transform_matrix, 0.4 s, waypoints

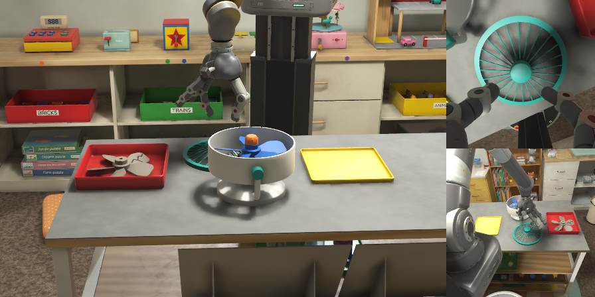R 563 -51 138, 0 0 -100, -28 -96 0, 60, tips 0 -43 175, 30 125 157, 0 41 178, -30 124 157. Base. Camera 2265 425 747, -89 -25 -38, -27 96 -1
matrix: 0.960 -0.280 -0.001 0.563 -0.280 -0.960 0.000 -0.051 -0.001 0.001 -1.000 0.138; gripper: 0.060; thumb: 0.000 -0.043 0.175; index: 0.030 0.125 0.157; middle: 0.000 0.041 0.178; ring: -0.030 0.124 0.157
base: 0.000 0.000 0.000

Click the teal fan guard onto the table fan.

matrix: 0.960 -0.281 -0.001 0.565 -0.281 -0.960 0.000 -0.051 -0.001 0.000 -1.000 0.059; gripper: 0.061; thumb: 0.000 -0.043 0.176; index: 0.030 0.126 0.157
